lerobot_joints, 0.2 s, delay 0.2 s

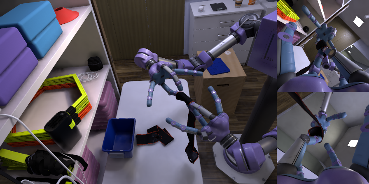R joints 54 15 71 140 -123 -12, 691 -130 566, 0 99 -14, -1 14 99, 20, tips 0 -20 179, 146 0 157, 0 19 179, -146 0 157. L joints 44 -6 74 124 -100 157, 689 -59 533, 0 -98 18, 15 17 97, 0, tips 0 9 183, 115 0 177, 0 -8 183, -116 0 177. Camera 1078 303 1140, -30 -66 -69, -83 54 -15
{"right_j1.pos": 54.4, "right_j2.pos": 14.8, "right_j3.pos": 71.3, "right_j4.pos": 140.4, "right_j5.pos": -123.2, "right_j6.pos": -12.5, "right_grip.pos": 10, "right_thumb_x.pos": 0.0, "right_thumb_y.pos": -19.8, "right_thumb_z.pos": 179.0, "right_index_x.pos": 145.9, "right_index_y.pos": 0.0, "right_index_z.pos": 157.3, "right_middle_x.pos": 0.3, "right_middle_y.pos": 19.5, "right_middle_z.pos": 179.2, "right_ring_x.pos": -145.9, "right_ring_y.pos": 0.0, "right_ring_z.pos": 157.4, "left_j1.pos": 43.7, "left_j2.pos": -6.1, "left_j3.pos": 73.7, "left_j4.pos": 124.1, "left_j5.pos": -100.5, "left_j6.pos": 156.8, "left_grip.pos": 0, "left_thumb_x.pos": 0.0, "left_thumb_y.pos": 9.4, "left_thumb_z.pos": 183.1, "left_index_x.pos": 115.2, "left_index_y.pos": 0.0, "left_index_z.pos": 177.1, "left_middle_x.pos": 0.1, "left_middle_y.pos": -8.2, "left_middle_z.pos": 182.8, "left_ring_x.pos": -115.6, "left_ring_y.pos": 0.0, "left_ring_z.pos": 177.2}

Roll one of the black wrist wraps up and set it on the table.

{"right_j1.pos": 55.9, "right_j2.pos": 14.1, "right_j3.pos": 67.5, "right_j4.pos": 139.4, "right_j5.pos": -123.8, "right_j6.pos": 32.3, "right_grip.pos": 10, "right_thumb_x.pos": 0.0, "right_thumb_y.pos": -19.9, "right_thumb_z.pos": 179.0, "right_index_x.pos": 146.0, "right_index_y.pos": 0.0, "right_index_z.pos": 157.2, "right_middle_x.pos": 0.3, "right_middle_y.pos": 18.8, "right_middle_z.pos": 179.2, "right_ring_x.pos": -145.6, "right_ring_y.pos": 0.0, "right_ring_z.pos": 157.6, "left_j1.pos": 43.7, "left_j2.pos": -6.0, "left_j3.pos": 73.7, "left_j4.pos": 124.1, "left_j5.pos": -100.5, "left_j6.pos": 156.8, "left_grip.pos": 0, "left_thumb_x.pos": 0.0, "left_thumb_y.pos": -6.2, "left_thumb_z.pos": 175.2, "left_index_x.pos": 115.4, "left_index_y.pos": 0.0, "left_index_z.pos": 177.5, "left_middle_x.pos": 0.0, "left_middle_y.pos": 10.2, "left_middle_z.pos": 173.6, "left_ring_x.pos": -115.9, "left_ring_y.pos": 0.0, "left_ring_z.pos": 176.8}
